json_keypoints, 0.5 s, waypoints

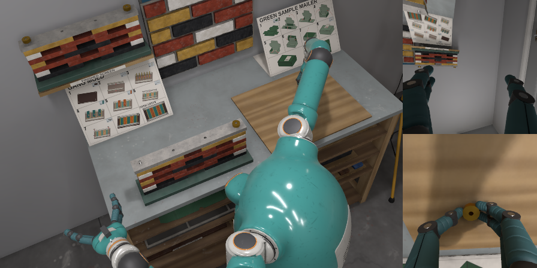R 123 -806 28, 1 0 -100, 67 75 1, 22, tips 0 -20 146, 12 19 147, -12 21 147. L 433 349 461, 88 -41 -24, 42 91 0, 126, tips 0 75 145, 12 -74 147, -12 -74 147. Base. Camera -159 679 1421, 34 -55 -76, -90 -42 -10
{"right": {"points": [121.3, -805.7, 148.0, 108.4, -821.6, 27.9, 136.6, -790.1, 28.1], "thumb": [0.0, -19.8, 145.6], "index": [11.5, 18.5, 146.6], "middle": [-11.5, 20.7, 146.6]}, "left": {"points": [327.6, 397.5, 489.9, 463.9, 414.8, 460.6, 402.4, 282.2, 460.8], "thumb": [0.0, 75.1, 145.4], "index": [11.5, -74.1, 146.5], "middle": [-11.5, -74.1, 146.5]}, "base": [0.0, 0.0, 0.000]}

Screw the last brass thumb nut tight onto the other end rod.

{"right": {"points": [139.0, -773.4, 201.9, 132.3, -783.9, 81.8, 148.1, -762.3, 82.0], "thumb": [0.0, -7.1, 141.1], "index": [11.5, 7.6, 142.9], "middle": [-11.5, 9.9, 142.8]}, "left": {"points": [327.5, 397.1, 490.2, 463.9, 414.4, 460.9, 402.4, 281.8, 461.1]}, "base": [-0.2, -0.2, 0.000]}
